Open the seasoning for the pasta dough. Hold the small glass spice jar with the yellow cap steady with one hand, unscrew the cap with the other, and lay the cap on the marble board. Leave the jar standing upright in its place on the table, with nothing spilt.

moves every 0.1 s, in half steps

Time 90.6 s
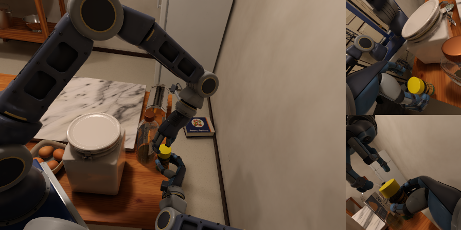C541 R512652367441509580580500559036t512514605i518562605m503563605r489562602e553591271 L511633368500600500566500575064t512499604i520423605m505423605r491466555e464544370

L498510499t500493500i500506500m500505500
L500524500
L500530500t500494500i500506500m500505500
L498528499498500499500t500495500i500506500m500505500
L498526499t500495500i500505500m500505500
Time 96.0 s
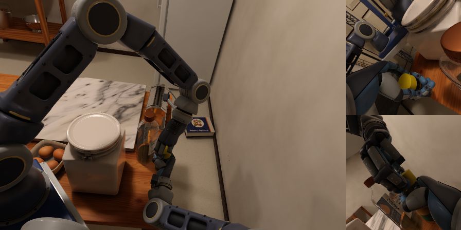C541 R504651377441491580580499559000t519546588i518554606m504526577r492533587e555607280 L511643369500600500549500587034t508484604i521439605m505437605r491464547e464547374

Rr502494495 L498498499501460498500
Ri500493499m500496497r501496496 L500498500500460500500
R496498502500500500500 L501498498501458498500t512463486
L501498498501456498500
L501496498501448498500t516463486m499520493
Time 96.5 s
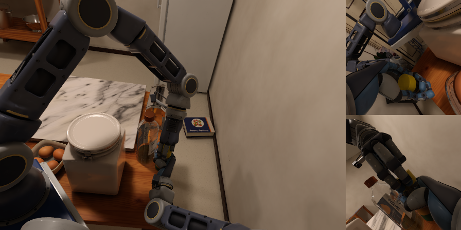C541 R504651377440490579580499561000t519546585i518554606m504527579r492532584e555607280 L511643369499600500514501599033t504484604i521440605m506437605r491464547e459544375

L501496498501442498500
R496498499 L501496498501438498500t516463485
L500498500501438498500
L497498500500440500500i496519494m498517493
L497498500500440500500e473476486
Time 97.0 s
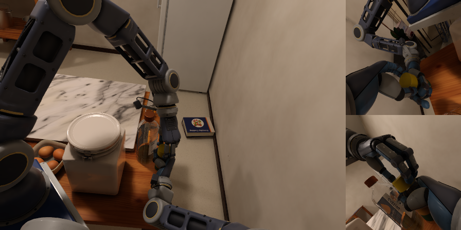C541 R504651377440491580580499560000t519546585i518554606m504527579r492532584e555607280 L511642369500600500459500591034t517485604i520438605m505439605r491464547e451539374

L497498498500440500500
L497498498498442499500t502463485m501517494
L497498498498442499500
L498498499500442500500t500463485i498521494
L498498499500446500500
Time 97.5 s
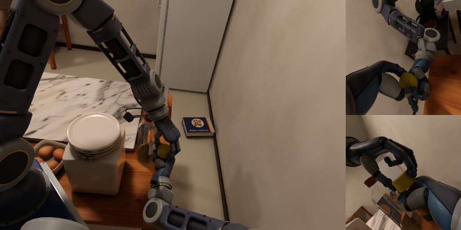C541 R504651377441491580580499560000t519546585i518554606m504527579r492532584e555607280 L511642369499600499421500561034t517484604i520437605m505438605r491464547e444533370

L498498499501450498500
L497498498501454498500
L497498498501460498500e478496504
L498498499498468499500t501464485
L498498499498476499500
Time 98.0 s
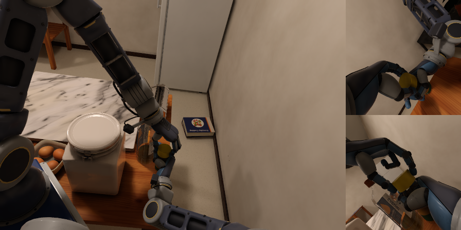C541 R504651377440491580580499560000t519546585i518554606m504527579r492532584e555607280 L511642369500600500403500525034t515484604i520437605m505438606r491464547e438531370

L497502498499480502500e455530561
L497500498500476500500e432558597
L499496502501468498500e430572603
L499496502501464498500
L500496500501464498500
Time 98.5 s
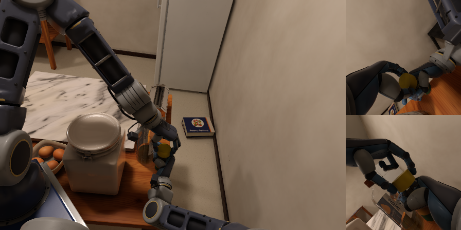C541 R504651377441491580580499560000t518546585i518554606m504527579r492532584e555608280 L511642369499600500400499497034t512484604i520437605m506437606r491464547e425543388

L500498500500468497500
L500498500500482497500
hold
hold
L498498499500500500500
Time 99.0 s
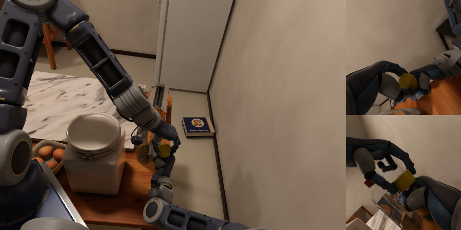C541 R504651377440491580580499560000t518546585i518554606m504527579r492532584e555607280 L511642369500600499401500486034t512484604i520438605m506437606r491464547e424546392

hold
hold
R501498496
hold
hold
L497498500501482498500e500514510
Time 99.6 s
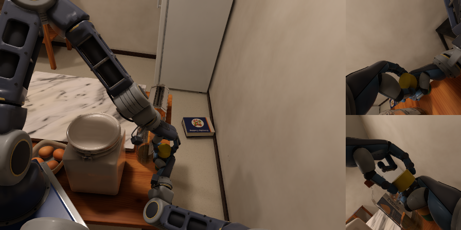C541 R504651377440491580580499560000t518546585i518554606m504527579r492532584e555607280 L511642369500600499401500486034t512484604i520437605m506437606r491464547e425546391

L497498500501464498500
L497498500500450500500e522512506
L497498500500444500500
L497498500500440500500
L498498499500440500500e552496486
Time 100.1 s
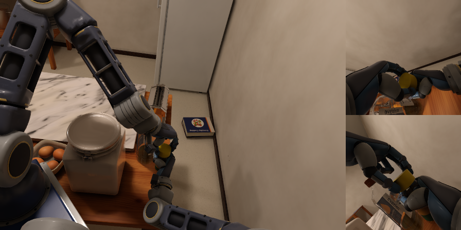C541 R504651377440491580580499560000t518546585i518554606m504527579r492532584e555607280 L511642369500600499417499444034t513484604i520437605m506437606r491464547e431547391

L498498499503440500500
L497498500503440500500e556500481
L497498500500440500500
R501498498 L498498499500440500500
L498498499502440501500e553504482
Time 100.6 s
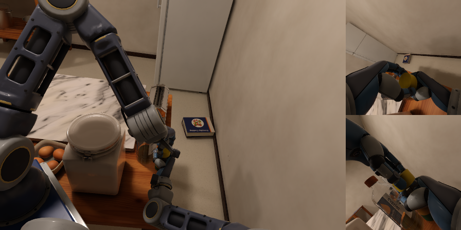C541 R504651377440491580580499560000t518546585i518554606m504527579r492532584e555607280 L511642369500600499459499409034t513484604i520437605m506437606r491464547e446547386

L497498498502440501500
L496498499503440500500
L497498498503440500500e543514489
L498498499500440500500
L498498499500440500500
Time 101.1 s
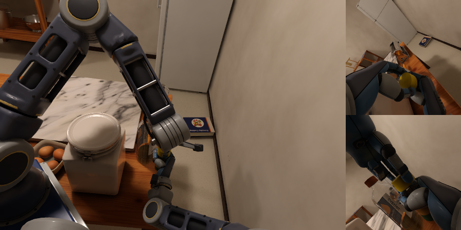C541 R504651377440491580580499560000t518546585i518554606m504527579r492532584e555607280 L511642369500600500508500400034t513484604i520437605m506437606r491464547e457550383

L497498498500440500500
L497498498500442500500
L498498499500442500500e524520500
L498498499500440500500
L497500498500440500500
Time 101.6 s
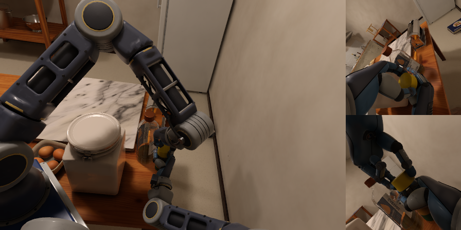C541 R504651377441491580580499560000t518546585i518554606m504527579r492532584e555607280 L511642369500600500559500419034t513484604i520437605m506437606r491464547e465554381

L497500498500440500500
L498498499500440500500
L498498499498440499500e507518510
L498500499498440499500
L498500499499442502500
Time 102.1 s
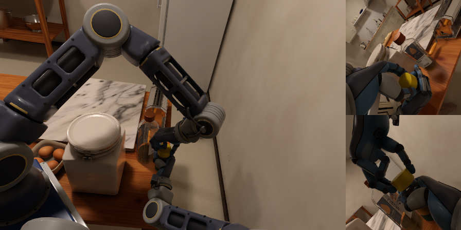C541 R504651377441491580580499560000t518546585i518554606m504527579r492532584e555608280 L511642368500600500595500469034t514484604i520438605m506438605r491464547e467558382

L498498499500450500500
L498498499500462500500
L498492499498478499500
L498488499
hold
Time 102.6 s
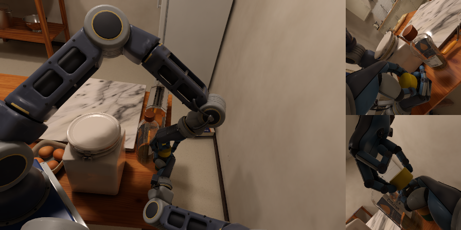C541 R504651377441491580580499559000t519546585i518554606m504527579r492532584e555607280 L511641368500600499600500498034t514484604i520438605m506438605r491464547e467558383

hold
hold
hold
L498496499
L498482499
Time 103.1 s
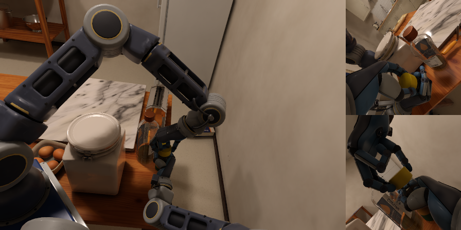C541 R504651377441491580580499560000t519546585i518554606m504527579r492532584e555607280 L511640368500600499600500497034t514484604i520438605m506438605r491464547e467558383

L498468499
L497464500
L496462502
L495454504502504501500
R496500499 L494444505500508500500e480478493
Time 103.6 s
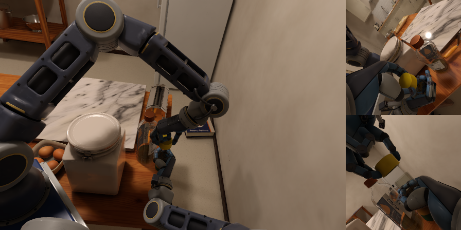C541 R504651377441491580580500560000t519546585i518554606m504527579r492532584e555607280 L510631369500600500600500496034t514484604i520438605m506438605r491464547e464553381

R485514497497506498500 L488432513500510500500e472472494
R471530496494512498500 L481426526500512500500
R464540496492514497500 L467438545500514500500
R462544495494514495500 L452460566500514500500
R462542495494516495500 L442480579500514500500
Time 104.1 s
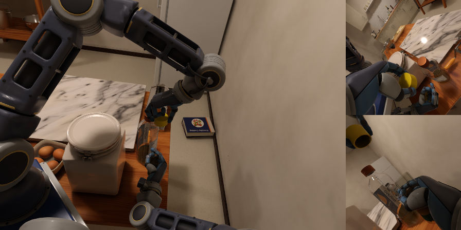C541 R498659376448496585585500552000t519546585i518554606m504527579r492532584e553618284 L504615379500600499599500485034t514484604i520438605m506438605r491464547e452544380

R462540495494514495500 L439492584500514500500e438490521
R469534495495512496500 L438498586502514501500e439494522
R477526498497508498500 L438500586502514501500e442492515
R484520498 L439498584500514500500e448480497
R487518498 L438498586500512500500t502464486i498520494e452482495
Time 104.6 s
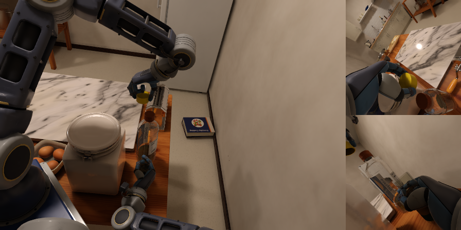C541 R492668376456500590590500544000t519546585i518554606m504527579r492532584e550632289 L489615400500600499596500473034t514484604i520438605m506438605r491464547e436541383

R490516497 L438498586503512500500
R491514499 L439500587501514498500
R494508498 L439502587500514500500
L439508584502514501500
R498500499 L445528576502514501500e461520523
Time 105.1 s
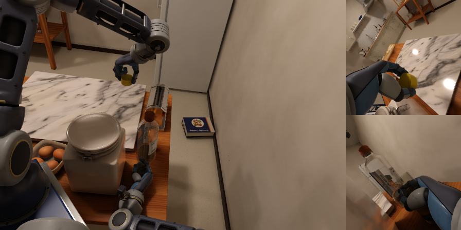C541 R489672375456500590590500544000t519546585i518554606m504527579r492532584e549635290 L471616425500600499592500460034t512484604i521438605m506437605r491464547e424540385

Re500496507 L452550566500514500500e466530532
L465576549501514498500e477538538
L475592531501512498500e489542539
L483600520500510500500e498548540
L488600513500510500500e502552541
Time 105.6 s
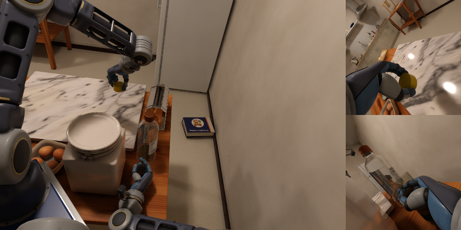C541 R489672375456501590590500544000t519546585i518554606m504527579r492532584e549634291 L463634437500600499587499451034t512484604i521438605m506437606r491464547e419550395

L489602515503510500500e503556540
L488600513501510498500e505558538
L489592512500510500500e505556534
L491580509500508500500e504550528
L494560505501506498500t505464486m499519493
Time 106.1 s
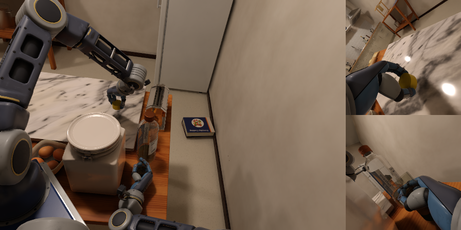C541 R489672375456501590590500544000t519546585i518554606m504527579r492532584e549634291 L460662441500600499582500442034t512484604i521438605m506437606r491464547e420565405

L495542504501504498500
L495532504
L498530503
L499528502
L498528499
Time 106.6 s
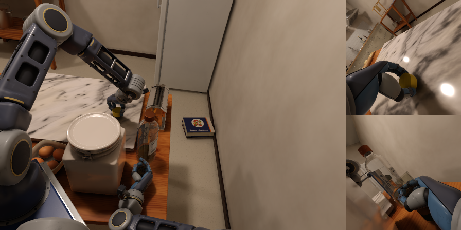C541 R489672375456501590590500544000t519546585i518554606m504527579r492532584e549634291 L460672443500600499581499441034t513484604i521438605m506437605r491464547e421571407

L498528499
L498526499
L500514497
hold
L498504499
hold
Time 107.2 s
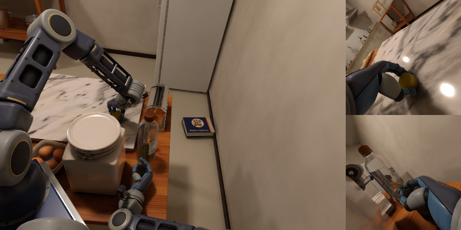C541 R489672375456501590590500544000t519546585i518554606m504527579r492532584e549634291 L459677443500600500581500441034t513484604i521438605m505438605r491464547e422574409

Rt502516488i500494499m500497496r501498498 Lt503472491i497515496m499514495
Rt500506497i500498500m500499499r500499499 Lt501490498i499505499m500505499
Rt500499500i500501500m500501500r500501500 Lt500501500i500499500m500499500
Rt499498501i500503500m500502501r499502501 Lt500503500i501497500m501497500
Rt499498501i500504499m500504501r499504501 L500502497t500504500i500495500m501495500
Rt497477515i500519499m500527518r496525513 Lt500516500i500483500m500483500r500501504e496506502
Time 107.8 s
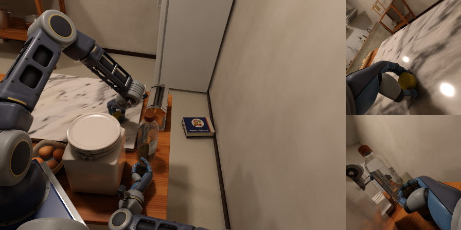C541 R489672375456501590590500544000t519540589i519560606m504532582r491537586e549634291 L459678442500600499581499441044t513489604i521433605m506433605r491464547e422575409

R498498499500500500500t496465517i499520498m500539522r498533515 Lt500517500i499482500m500482500
Rt494456511i499514498m499539518r499529512 Lt500511500i499490500m500489500r500501505
Rt496475504i499501500m499518506r501517504 Lt500503500r500501504
Rt498492500i500496501m499506502 Lr500501504
Lt500499500m500501500
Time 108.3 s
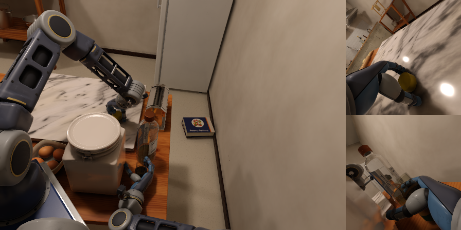C541 R489672375456501590590500544061t513499605i518575605m503571604r489571602e549634291 L459678442500600499581499441071t513503604i520419606m506418606r491466554e422575409

Rm500501501
Ri500499500
Rr500500501
Rt500499500
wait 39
L498494499
L498478499
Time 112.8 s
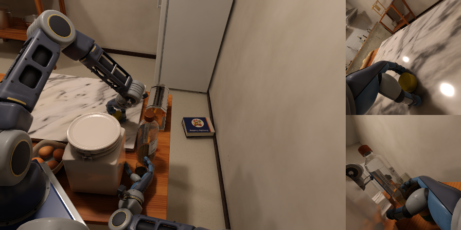C541 R489672375456501590590500544059t513501604i518572605m503572605r489572602e549634291 L459677442500600499581499441070t513502604i520419606m506419606r491466555e422575409

R500498497 L498458499
R503500490 L498436499
R507500483498500499500 L498422499e484450478
R509498477497500498500 L500420497e485452477
R509498477t500501500 L498430499e489458477
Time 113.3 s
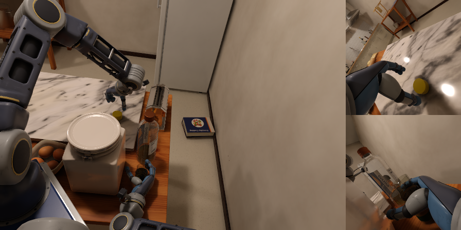C541 R491672372456503590590499544059t513501604i518572605m503572605r489572602e550633289 L459659442500600500581499441070t513502604i520419606m506419606r491466555e419564404

R509500477496500499500t500504500 L500444500e493468483
R509500477t500506500 L498460499
R509500477498500499500 L498480499
R509500477497500498500
R509498477
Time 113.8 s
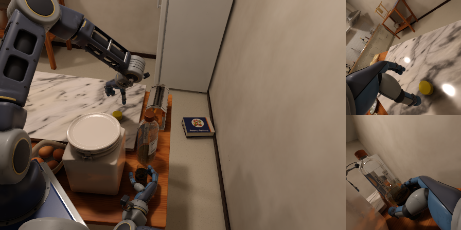C541 R494672366456506590590500544053t513506604i518572605m503572605r489572602e551629284 L459653443500600499581499441070t513502604i520419606m506419606r491466555e417559401

R508498479498500499500
R505500486
hold
hold
hold
R498498496498502499500t500505500i500495500m500495500r500495500
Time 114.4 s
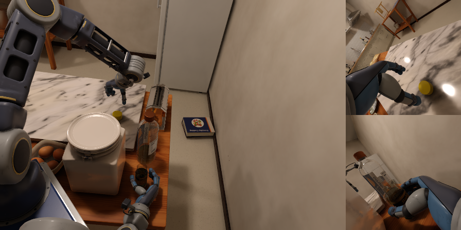C541 R495672364456507590590500544053t513507604i518572605m503571605r489572602e552627281 L459653443500600499581499441070t513502604i520419606m506419606r491466555e417559401

R500498493
Rt500505500i500495500m500495500r500495500
Rt500504500i500495500m500495500r500495500
Rt500504500i500495500m500495500r500495500
Rt500504500i500495500m500495500r500494500
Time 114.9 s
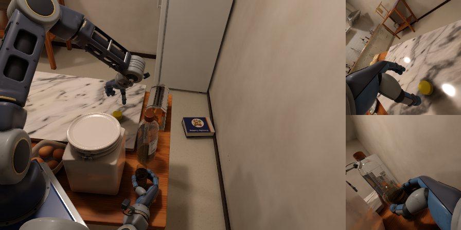C541 R495672363457507590590500543039t513513604i518564606m503564605r489564603e552627281 L459653443500600499581499441070t513502604i520419606m506419606r491466555e417559401

Rt500499500i500495500m500501500r500494500
Rt500503500i500498500m501500500r500499500
R498492499t500510499i500497499m500498499r500498499
R497488500t501516497i500495498m500496499r500498499
R491488516500506500500t501516497i500493498
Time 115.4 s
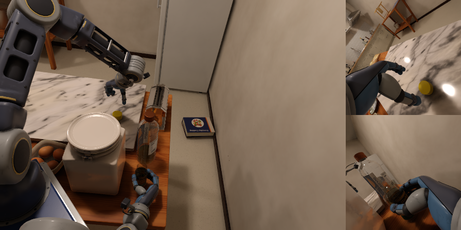C541 R495671363457508590590500543036t513514604i518563605m503563605r489562602e552627281 L459653443500600499581499441070t513502604i520419606m506419606r491466555e417559401

R483490530500512500500i500492498m500495499
R477492538500514500500i499491499
R478494541500512500500
R478498544500508500500
R479500542
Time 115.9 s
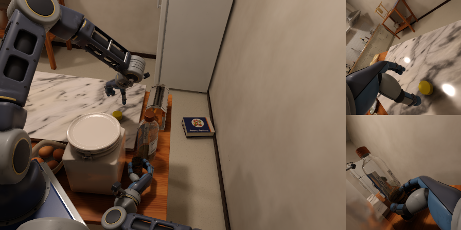C541 R490670373466508594594500534036t513514604i517562605m503563605r489562602e548636290 L459653443500600499581499441070t513502604i520419606m506419606r491466555e417559401

R481502536
R484502528e490500545
R493506517e494488542
R496506505e496488529
R498506499e499494512
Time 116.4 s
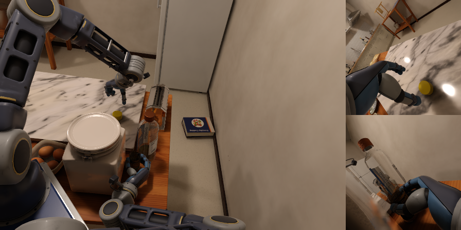C541 R487672380466508594594500534036t513514604i517562605m503563605r489562602e546637300 L459653443500600499581499441070t513502604i520419606m506419606r491466555e417559401

hold
hold
hold
Rt499515497
Rt499514498i500492499
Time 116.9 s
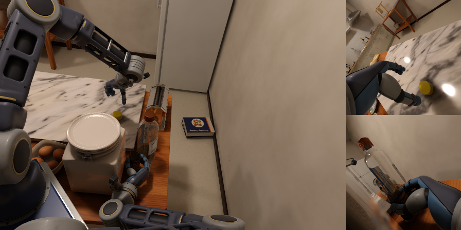C541 R487672380466508594594500534036t513514604i517562605m503563605r489562602e546637300 L459653443500600499581499441070t513502604i520419606m506419606r491466555e417559401

R500500500t500507500i500496500m500498500r500499500
Rt501500500i500501500m500501500r500501500
Rt500498500i500503500m500503500r500503500
R500500497t500496500i500505500m500505500r500505500
Rt499495500i500507500m500506500r500508500
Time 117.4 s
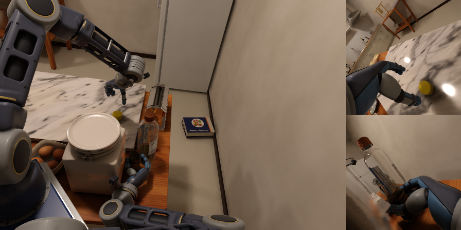C541 R487673380466508594594500534044t514510605i517566606m503566605r489565602e546637300 L459653443500600499581499441070t513502604i520419606m506419606r491466555e417559401

L498496499
Rt499499500i500503500
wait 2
Rt500501500
hold
Ri501502499
R502496487
R512494467
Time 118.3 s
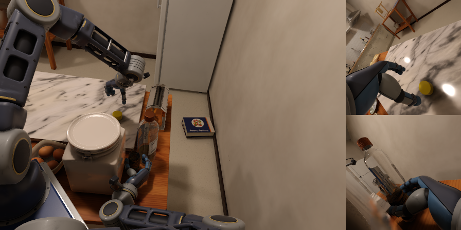C541 R487672380466508594594500534049t513508605i518570605m503570605r489571602e546637300 L459653443500600499581499441070t513502604i520419606m506419606r491466555e417559401

R521490454500498500500
R528486451501494498500i500500501
R540478452503486500500
R556470454502476501500
R555468461500474500500
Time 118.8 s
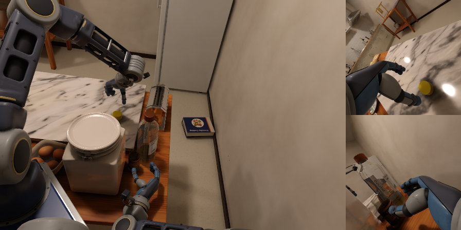C541 R497668367457507590590500543049t513509605i518571606m503570605r489571602e553621286 L459653443500600499581499441070t513502604i520419606m506419606r491466555e417559401

R545474469498478499500
R527484480500486500500
R511492491500494500500
R501498498
hold
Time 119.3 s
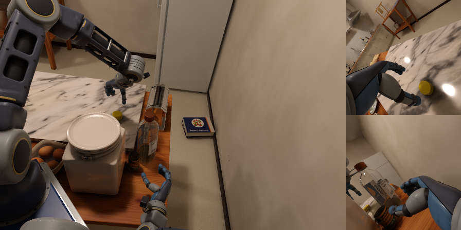C541 R503664362447508585585500553049t513509605i518571606m503570605r489571602e555607280 L459653443500600499581499441070t513502604i520419606m506419606r491466555e417559401

hold
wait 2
R499498502
hold
hold
R498498499
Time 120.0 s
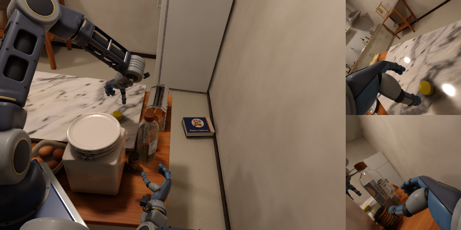C541 R503664363447507585585500553049t513509605i518571606m503570605r489571602e555607280 L459653443500600499581499441070t513502604i520419606m506419606r491466555e417559401

hold
hold
hold
hold
hold
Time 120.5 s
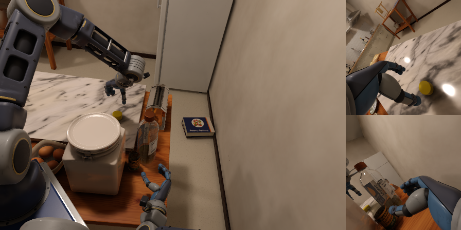C541 R503664363447507585585500553049t513509605i518571606m503570605r489571602e555607280 L459653443500600499581499441070t513502604i520419606m506419606r491466555e417558401

done
